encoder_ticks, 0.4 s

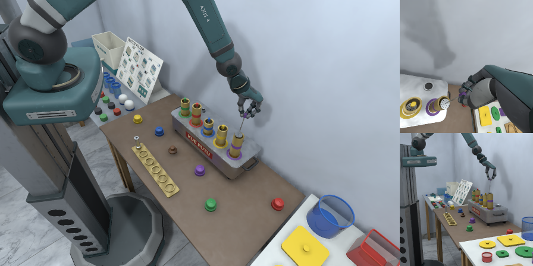R joints 3 45 104 -2 0, 641 -12 369, -6 0 -100, 100 -5 -6, 4, tips 14 36 124, 24 55 126, 6 55 125. Torso joints 931. Camera 330 -589 900, 17 68 -72, 98 -18 6
2079,2560,3232,2020,2047,4,14,36,124,24,55,126,6,55,125,931

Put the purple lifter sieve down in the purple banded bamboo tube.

2075,2567,3220,2024,2050,0,17,47,121,22,47,123,6,50,123,931
